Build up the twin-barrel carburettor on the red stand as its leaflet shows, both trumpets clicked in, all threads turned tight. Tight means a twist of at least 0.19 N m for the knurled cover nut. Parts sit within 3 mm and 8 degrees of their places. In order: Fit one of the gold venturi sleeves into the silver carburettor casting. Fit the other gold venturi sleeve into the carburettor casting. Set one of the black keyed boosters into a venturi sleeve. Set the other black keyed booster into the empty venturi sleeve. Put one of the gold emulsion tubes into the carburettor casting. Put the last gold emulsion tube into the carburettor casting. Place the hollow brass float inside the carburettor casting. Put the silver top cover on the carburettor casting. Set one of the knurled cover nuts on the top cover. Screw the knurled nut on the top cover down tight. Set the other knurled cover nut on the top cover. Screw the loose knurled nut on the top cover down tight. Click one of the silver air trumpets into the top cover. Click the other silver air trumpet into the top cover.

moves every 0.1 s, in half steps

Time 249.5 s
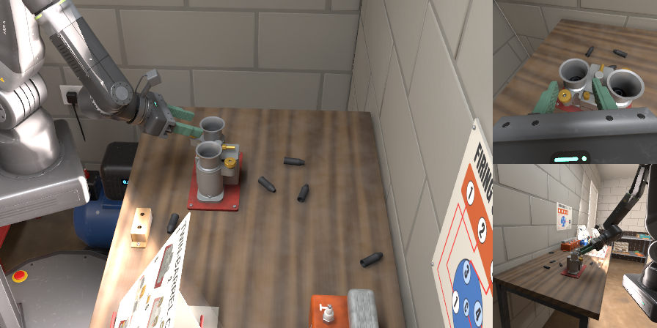C541 R468714532579553531536500407064e392594526

R444430480
R441434478
R445438478
R456452484
R471470490
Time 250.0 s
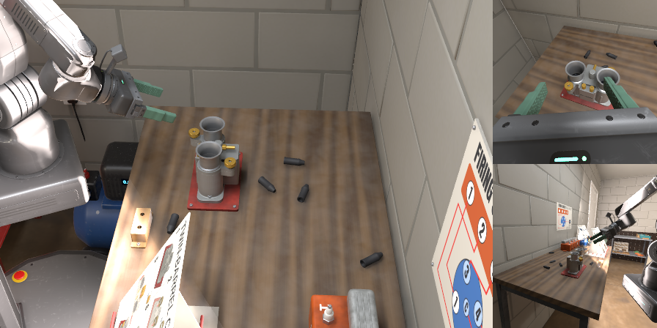C541 R453697526579553530536500407090e362591542

R488486496
R498496498
hold
hold
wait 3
R502500500
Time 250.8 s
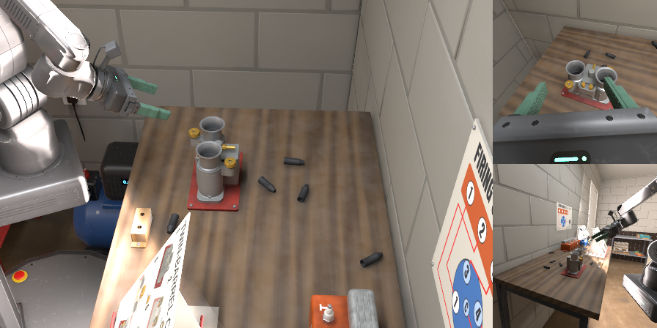C541 R452695526579553530536500407090e359591544

hold
hold
hold
hold
hold
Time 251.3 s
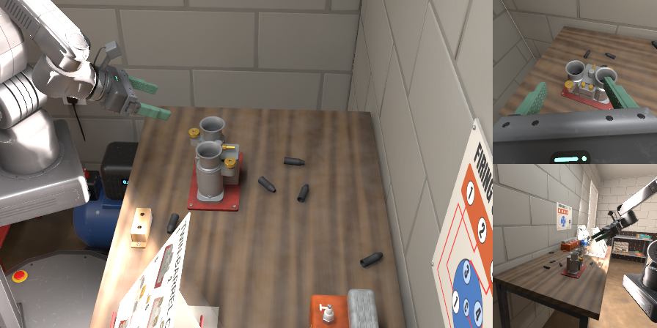C541 R452695526579553530536500407090e359591544

hold
hold
hold
hold
hold
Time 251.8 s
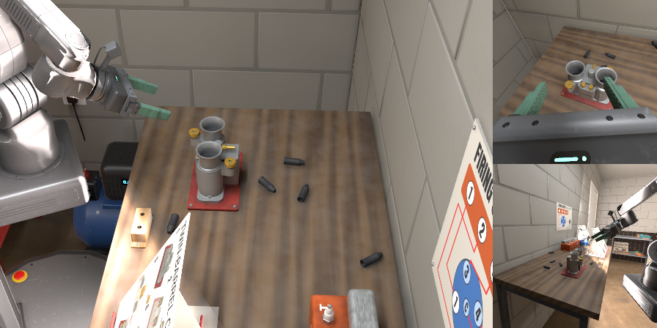C541 R452695526579553530536500407090e359591544

done
